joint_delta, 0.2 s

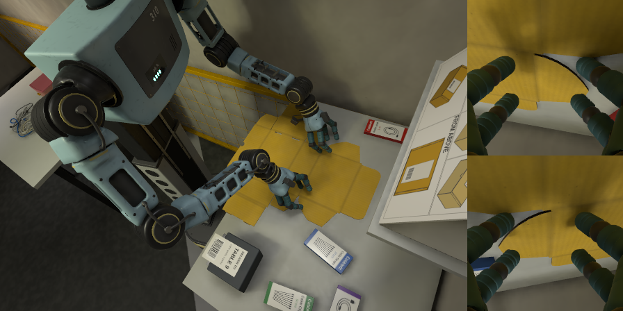R joints 25 26 -76 90 -3 -62 7, 439 -83 30, 55 0 -83, 26 95 17, 48, tips 18 -32 131, 19 32 131, -19 32 131, -19 -31 131. L joints 3 13 -22 82 21 -48 -86, 497 130 30, 48 -28 -83, 26 95 -17, 48, tips 19 33 131, 19 -32 131, -19 -32 131, -19 32 131. Torso joints 870. Base. Camera 515 -429 854, -34 46 -82, 93 29 -22

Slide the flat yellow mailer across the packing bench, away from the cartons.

R506517508529521490488502t502498501i500500500m500500500r500500500 L509506503514513475502501t500502500i500500500m500500500r500501500 B500500500
